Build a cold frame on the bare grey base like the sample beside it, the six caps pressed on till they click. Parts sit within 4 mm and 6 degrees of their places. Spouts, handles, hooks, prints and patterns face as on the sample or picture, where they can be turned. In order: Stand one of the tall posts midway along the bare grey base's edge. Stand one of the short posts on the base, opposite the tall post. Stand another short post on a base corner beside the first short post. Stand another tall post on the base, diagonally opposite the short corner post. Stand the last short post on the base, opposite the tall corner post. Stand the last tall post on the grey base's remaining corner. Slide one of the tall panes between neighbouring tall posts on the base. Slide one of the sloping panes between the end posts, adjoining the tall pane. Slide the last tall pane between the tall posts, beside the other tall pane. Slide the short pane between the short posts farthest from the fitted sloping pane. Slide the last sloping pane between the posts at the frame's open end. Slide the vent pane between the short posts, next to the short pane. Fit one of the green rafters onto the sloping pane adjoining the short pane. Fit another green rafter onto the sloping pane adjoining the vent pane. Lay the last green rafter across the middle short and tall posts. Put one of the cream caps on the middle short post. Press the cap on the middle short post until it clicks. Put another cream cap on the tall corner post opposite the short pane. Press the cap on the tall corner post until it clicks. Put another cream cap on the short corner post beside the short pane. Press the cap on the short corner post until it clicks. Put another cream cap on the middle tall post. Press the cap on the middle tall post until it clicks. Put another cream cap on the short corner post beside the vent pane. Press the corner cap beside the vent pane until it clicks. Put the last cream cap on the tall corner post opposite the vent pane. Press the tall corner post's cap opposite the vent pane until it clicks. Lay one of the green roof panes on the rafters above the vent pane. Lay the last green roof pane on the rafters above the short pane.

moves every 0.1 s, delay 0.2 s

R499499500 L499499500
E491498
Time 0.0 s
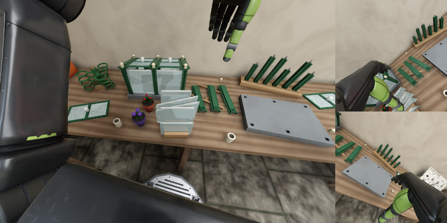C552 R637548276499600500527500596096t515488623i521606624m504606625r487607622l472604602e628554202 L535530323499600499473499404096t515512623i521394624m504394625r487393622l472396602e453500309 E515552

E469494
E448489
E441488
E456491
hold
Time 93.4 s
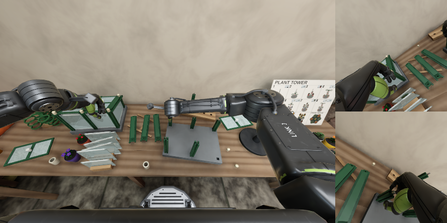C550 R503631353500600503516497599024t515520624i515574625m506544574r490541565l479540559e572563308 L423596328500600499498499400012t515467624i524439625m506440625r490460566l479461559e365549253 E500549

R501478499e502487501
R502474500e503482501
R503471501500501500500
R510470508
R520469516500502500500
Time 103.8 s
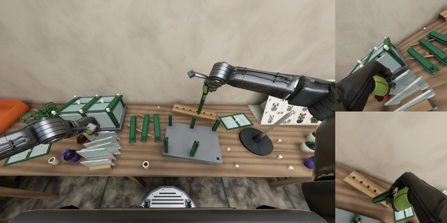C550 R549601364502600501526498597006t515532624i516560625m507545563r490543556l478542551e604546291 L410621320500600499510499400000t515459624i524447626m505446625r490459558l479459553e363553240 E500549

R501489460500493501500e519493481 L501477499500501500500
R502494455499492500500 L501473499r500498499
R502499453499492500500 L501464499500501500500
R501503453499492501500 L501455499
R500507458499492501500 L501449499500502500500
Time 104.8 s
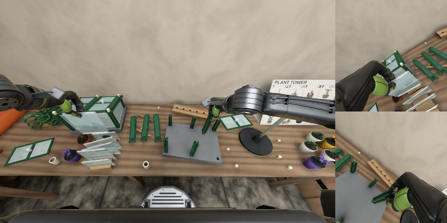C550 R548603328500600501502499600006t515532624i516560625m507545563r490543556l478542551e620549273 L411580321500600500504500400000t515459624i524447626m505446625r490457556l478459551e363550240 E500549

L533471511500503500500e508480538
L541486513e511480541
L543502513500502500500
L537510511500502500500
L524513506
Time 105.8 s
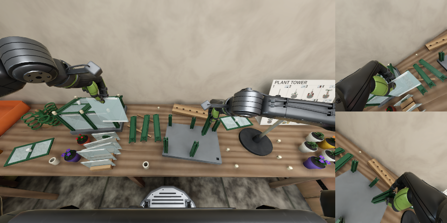C550 R548604328500600500502500600006t515532624i516560625m507545563r490543556l478542551e620549273 L436574328499600500499500400000t515459624i524447626m505446625r490457556l478459551e370541266 E500549

hold
hold
B498497500
B492488500
B484477500
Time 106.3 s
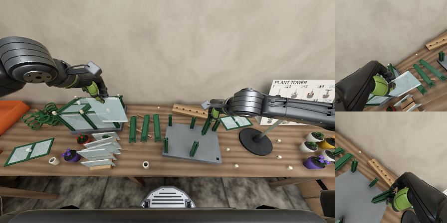C550 R549604328500600500502500600006t515532624i516560625m507545563r490543556l478542551e620549272 L436574328500600500499500400000t515459624i524447626m505446625r490457556l478459551e371541265 E500549

B476466500
B471457499
B468452499
B468453499
B470456500
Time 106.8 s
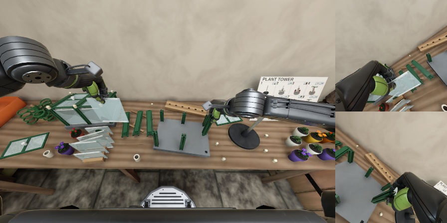C550 R549603327500600500502500600006t515532624i516560625m507545563r490543556l478542551e620549272 L436573328499600500499500400000t515459624i524447625m505446625r490457556l478459551e371541266 E500549

Rt503519493 B475463500
B481473500
B489484500
hold
Lt503483493i497511495
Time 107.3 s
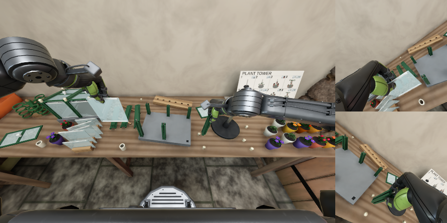C549 R547604328500600500502500600006t516532624i516560625m507545563r490543556l478542551e618549275 L435573329499600500499500400000t515459624i524447626m505446625r490457556l478459551e368541267 E500549

hold
L501499500
hold
hold
hold
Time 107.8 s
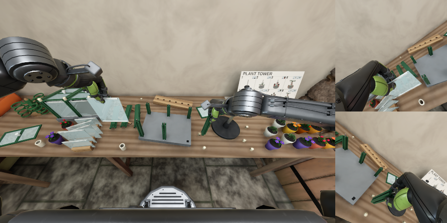C550 R549604328500600500502500600006t516532624i516560625m507545563r490543556l478542551e620549272 L436574328500600500499500400000t515459624i523447625m505446625r490457556l478459551e371541265 E500549

hold
hold
hold
hold
hold
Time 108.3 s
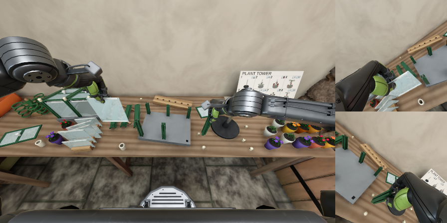C550 R548604328500600500502500600006t516532624i516560625m507545563r490543556l478542551e620549273 L436574328499600500499500400000t515459624i523447625m505446625r490457556l478459551e370541266 E500549

hold
hold
hold
R495499498500501500500
R487500497500502500500
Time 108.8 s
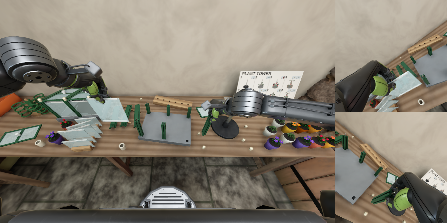C550 R548604328500600500502500600006t516532624i516560625m507545563r490543556l478542551e620549273 L436574328499600500499500400000t515459624i523447625m505446625r490457556l478459551e370541266 E500549

R476502495501504499500
R467505494501505499500
R463509493501506499500
R466511493501507500500
R477511495501505500500e473506524
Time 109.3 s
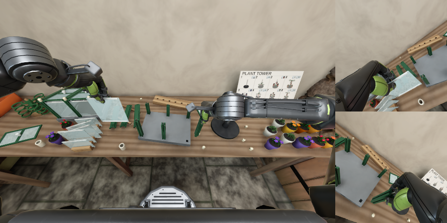C550 R535606326502600501509499600006t516532624i516560625m507545563r490543556l478542551e608550288 L436574328499600500499500400000t515459624i523447625m505446625r490457556l478459551e370541266 E500549

R490510497500503500500e485502512 L501498498
R498505498e493502504
hold
R501499499500500500500t501519494 Lt502483493i498510496m500509495
hold
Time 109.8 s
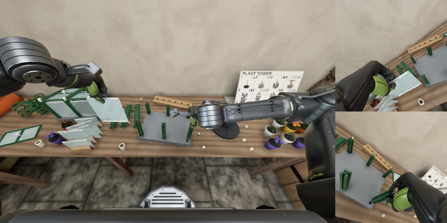C550 R528611325502600502515498599006t516532624i516560625m507545563r490543556l478542551e600552294 L436574328499600500499500400000t515459624i523447625m505446625r490457556l478459551e370541266 E500549

hold
hold
hold
hold
R501502498
R500505497
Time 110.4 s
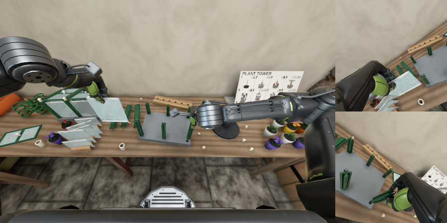C550 R528611325502600502515498599006t515532624i516560625m507545563r490543556l478542551e600552295 L436574328499600500499500400000t515459624i524447625m506446625r490457556l478459551e370541266 E500549

R500507497500499500500
R500508498
R500507498
R500506498
R501505499
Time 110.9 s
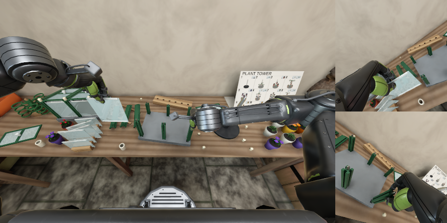C550 R528615324502600502514498599006t515532624i516560625m507545563r490543556l478542551e600555295 L436574328499600500499500400000t515459624i524447625m506446625r490457556l478459551e370541266 E500549

R501504499
R501502499
hold
hold
hold
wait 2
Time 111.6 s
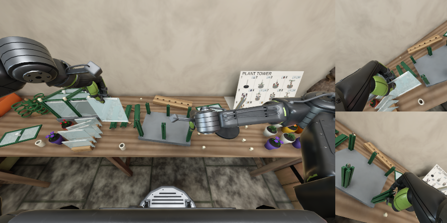C550 R528617324502600502514498599006t515532624i516560625m507545563r490543556l478542551e600556295 L436574328499600500499500400000t515459624i524447625m506446625r490457556l478459551e370541266 E500549

R501504499t503529488i505474488r500500501
R501508499t504534484i506469484
R502511498t505535484i507467483
R502512498r500500499
R502511498
R502510498
R502511497
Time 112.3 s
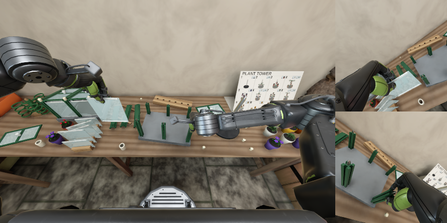C550 R528620324502600502514498599005t515533624i516560625m507545563r490543556l478542551e600559295 L436574328500600500499500400000t515459624i524447625m506446625r490457556l478459551e371541266 E500549

hold
R503510498
hold
hold
hold
hold
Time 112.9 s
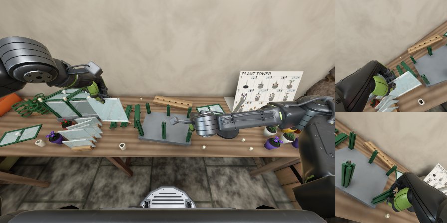C549 R528621325501600503514497599005t515533624i516560625m507545563r490543556l478541551e600559295 L436574329500600500499500400000t515459624i524447625m506446625r490457556l478459551e371541266 E500549

hold
R502508498
R502505498
R501502498
R500500498e498497502
Re498497502
hold
Lt503483493
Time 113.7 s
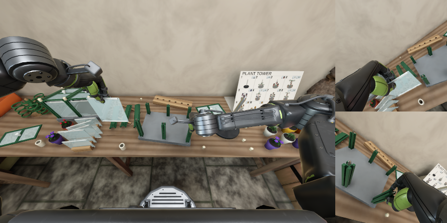C550 R527620324502600502514498599005t515533624i516560625m507545563r490543556l478541551e599558295 L436574328499600500499500400000t515459624i524447625m506446625r490457556l478459551e371541266 E500549

hold
Rt503526489i505474488
R501500499t501509497i502491497
R501499499t500499500i500501500
Rt500497500i500503500
Rt500495500i499505500
Rt500489500i499511500m500498503r500498504l500500503
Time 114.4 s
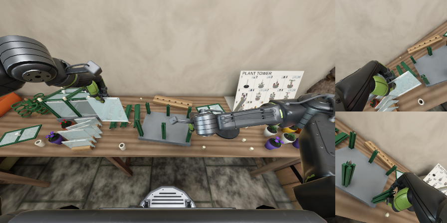C550 R528620324502600502514498599008t515530624i516562625m507545563r490543556l478541551e599557295 L436574328499600500499500400000t515459624i524447625m506446625r490457556l478459551e371541266 E500549

Rm500499503r500499504l500499503
Rt500495500i500506500m500498507r500498507l501498506
Ri500501500m500499507r500500504l500499504
Rm499500506r500500504l500500503
Rm499501504r500500502l500500502
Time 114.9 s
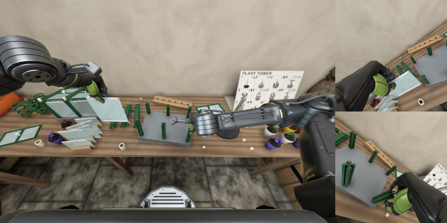C550 R528620324502600502514498599022t515521624i515573625m507543570r490541562l478540556e599558295 L436574328499600500499500400000t515459624i524447625m506446625r490457556l478459551e370541266 E500549

Rm500500502r500500502
Rm500500502
Rr500499501l501500501
Rr500499501
R500495499 L504498499
R500489499r500500501l500499501 L509498499
R501482499 L519498500501501500500
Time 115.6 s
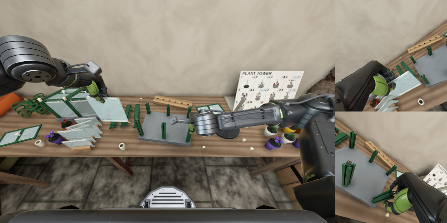C550 R527619324502600502514498599021t515521624i515572625m506543574r490540565l479540559e599557295 L436573328500600500499500400000t515459624i524447625m506446625r490457556l478459551e371541266 E500549

R501477499 L529498501502502500500
R503476499500497501500 L538497501502503500500
R507481500500493501500 L544496501502503500500e524487534
R515488501500489500500 L548497501502503500500e528485535
R524496502500485500500 L548499501502503500500
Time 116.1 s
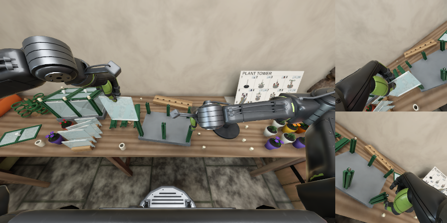C550 R529609324501600502509498600021t515521624i515572625m506543574r490540566l479539560e603552292 L453573329500600503495503400000t515459624i524447625m506446625r490457556l478459551e379536279 E500549

R531505503500482500500e538498460 L544502501502503500500
R534511504500482500500 L539504501503503499500
R531516504500482500500 L527506500
R525521503500482500500 L514508499501502500500
R517524502500482500500 L504506499
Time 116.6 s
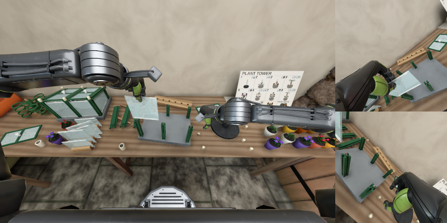C550 R543613326501600501477499597021t515521624i515572625m506543574r490540566l479539560e619552272 L474575330500600506490506401000t515459624i524447625m506446625r490457556l478459551e394533294 E500549

R510526501500484500500
R505522500500488500500 L498500499500500499500
R502515499500492500500
R501508499501495500500
hold
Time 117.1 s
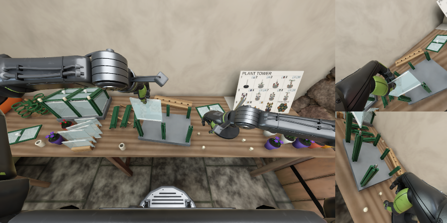C550 R550625327501600500453500588021t515521624i515572625m506543574r490540566l479539560e623555265 L476577330501600507489507401000t515459624i524447625m506446625r490457556l478459551e395534295 E500549

R499499499500500500500
hold
hold
hold
hold
R498499499 L498498499
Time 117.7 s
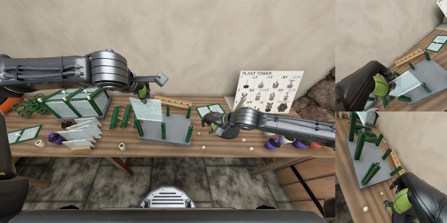C550 R550626327501600501451500587021t515521624i515572625m506543574r490540566l479539560e623556265 L476577330501600507489507401000t515459624i524447625m506446625r490457556l478459551e395534295 E500549

hold
hold
L499499499
hold
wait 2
L499501501500501501500
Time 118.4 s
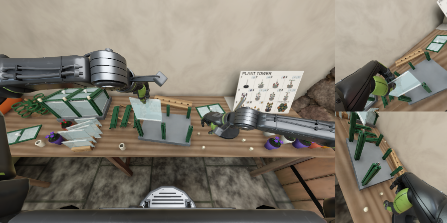C550 R549626327501600501451500587021t515521624i515572625m506543574r490540566l479539560e623556265 L475577330501600507489507401000t515459624i524447625m506446625r490457556l478459551e395534295 E500549

L499504502499501501500
L500506502499501501500
L500507501
L499508500
L499508498
L499506498
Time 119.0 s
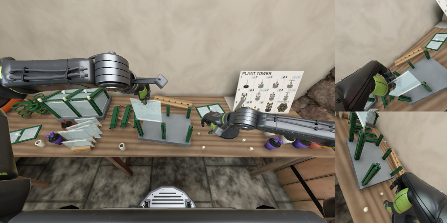C550 R549626327501600501451500587021t515521624i515572625m506543574r490540566l479539560e623556265 L475581331499600506487506401000t515459624i524447625m506446625r490457556l478459551e395536296 E500549

L499505499
L499504499
L499504499
hold
hold
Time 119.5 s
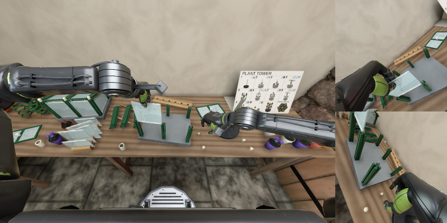C550 R549626327501600501451500587021t515521624i515572625m506543574r490540566l479539560e623556265 L475584331499600506487506401000t515459624i524447625m506446625r490457556l478459551e395538296 E500549

hold
hold
L500505499
L500512499e499504501
L500519498e501507502
L499522499
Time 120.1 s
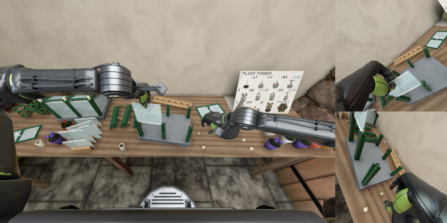C550 R549626327501600501451500587021t515521624i515572625m506543574r490540566l479539560e623556265 L475587331499600506487505401000t515459624i524447625m506446625r490457556l478459551e395539296 E500549

L499525499
L499525499
L500525499
L500525499
L500526499
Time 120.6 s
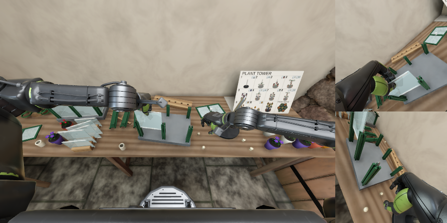C550 R549626327501600501451500587021t515521624i515572625m506543574r490540566l479539560e623556265 L475600331499600506487505401000t515459624i524447625m506446625r490457556l478459551e396547298 E500549

L499525499e503513502
L499524499e502511501
L500523499e501513501
L500518498e502511501
L499512498
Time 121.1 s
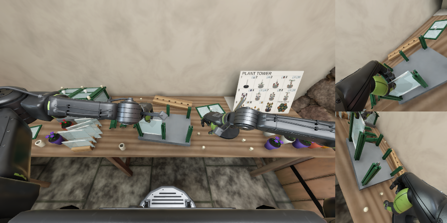C550 R549626327501600501451500587021t515521624i515572625m506543574r490540566l479539560e623556265 L475615331499600506487505401000t515459624i524447625m506446625r490457556l478459551e397555299 E500549

L499508499
L499505500
L499502499
hold
hold
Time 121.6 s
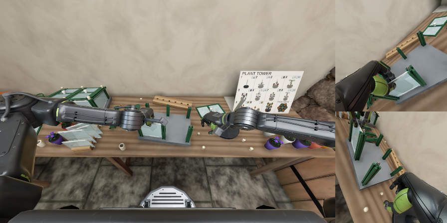C550 R549626327501600501451500587021t515521624i515572625m506543574r490540566l479539560e623556265 L475620331499600506487506401000t515459624i524447625m506446624r490457556l478459551e397557299 E500549

L499501499t503487495i498508497m500506497
L499499499t501496499i499503499m500502499
Lt500501500i500499500m500499500
Lt500503500i500497500m500497500
Lt500505500i500495500m500495500
Lt500506500i500493500m500494500r500502504l500500503
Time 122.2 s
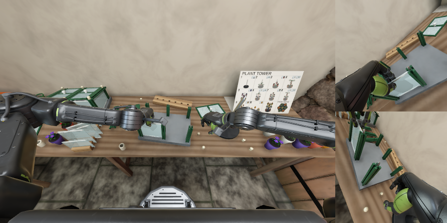C550 R549626327501600501451500587021t515521624i515572625m506543574r490540566l479539560e623556265 L475620331499600506487506401002t515462624i524446625m506445625r490457556l478459551e397557299 E500549

Lt500504500i500495500m500496500l500501503
Lr500502507l501502506
Lm500500501r500500504l500501503
Lr500500503
Lr500500502l500500502
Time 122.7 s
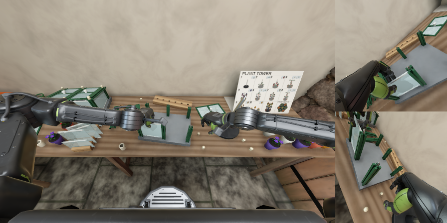C550 R549626327501600501451500587021t515521624i515572625m506543574r490540566l479539560e623556265 L475620331499600506487506401012t515467624i524439625m506439625r490459562l478460556e397557299 E500549

Lr500500502
Lr500500502
Ri500499500 Lr500500502l501500502
Rt500504500i500495500 L499495499
L499489499r500501501
L498480499
Rt500503500i501496499 L495472499499499500500
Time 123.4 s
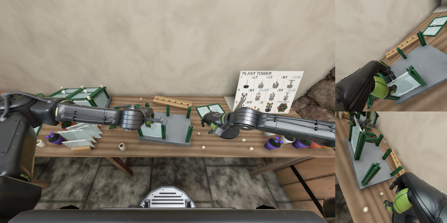C550 R549626327501600501451500587017t516524624i515569625m506543574r490540566l479539560e623556265 L475618331499600506487506401012t515467624i524439625m506440626r490459566l479460559e397556299 E500549

Rt500511498i501488497m500500498r500500498l500501498 L484471499499498500500e486482489
Rt500502500i501496499m500501500r500500499l500501500 L468475501499497500500e473482478
R499498499t500508498i501492498m500500498r500500498l500501498 L455483502499497499500
Rt499495502i499507502m500500501r500500501l501500501 L448492502500497499500
Rm500500501 L446500502499497500500
